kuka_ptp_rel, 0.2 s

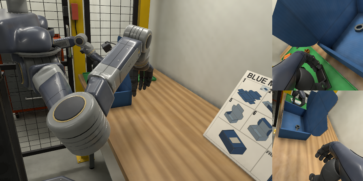R joints 73 88 -64 113 108 -78 -13, 397 -202 1024, 0 1 -100, 57 82 0, 46, tips 14 17 124, 21 78 125, 4 77 125, -13 77 122, -27 80 109. L joints 97 73 -84 122 75 -67 4, 391 308 906, 0 0 -100, -94 33 0, 33, tips 15 -20 125, 23 -69 126, 7 -68 125, -10 -40 61, -21 -40 55. Torso joints 509. Base. Camera 113 -823 1321, 38 83 -40, 92 -39 6

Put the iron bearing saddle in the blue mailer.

R: PTP_REL {A1 -0.10, A2 0.04, A3 -0.04, A4 -0.04, A5 -0.04, A6 0.03, A7 0.06}
L: PTP_REL {A1 -0.58, A2 1.24, A3 2.41, A4 0.03, A5 2.03, A6 -1.42, A7 0.50}
L: GRIP(18.3)
L: SET_ring({ring_x 0.1, ring_y -0.5, ring_z -1.5})
L: SET_little({little_x -0.2, little_y 0.3, little_z -1.0})
